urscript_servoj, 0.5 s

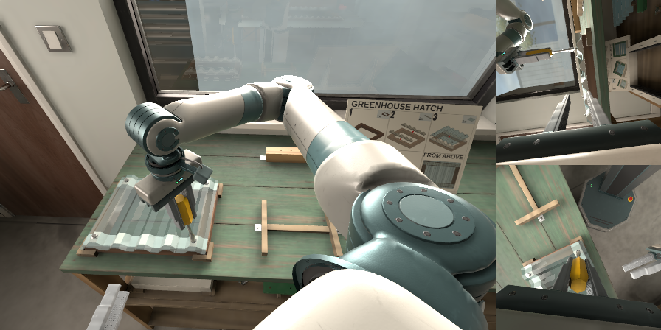R joints 78 42 -75 134 88 -101 82, 434 -171 165, 0 0 -100, -15 99 0, 28. L joints -12 32 -34 127 -137 7 -115, 440 29 68, 67 -74 1, 0 -1 -100, 40. Torso joints 712. Base. Head -45 44. Camera 111 -58 641, 51 -51 -70, -71 -71 0
servoj([1.3552, 0.7300, -1.3161, 2.3424, 1.5293, -1.7623, 1.4370]) # right
rq_move(199) # right
servoj([-0.2164, 0.5548, -0.5924, 2.2130, -2.3961, 0.1286, -1.9989]) # left
rq_move(175) # left
set_torso([0.712])
set_base([0.000, 0.000, 0.0000])
set_head([-0.7863, 0.7679])

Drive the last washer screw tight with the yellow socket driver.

servoj([1.3569, 0.7323, -1.2934, 2.3465, 1.5431, -1.7698, 1.7230]) # right
rq_move(255) # right
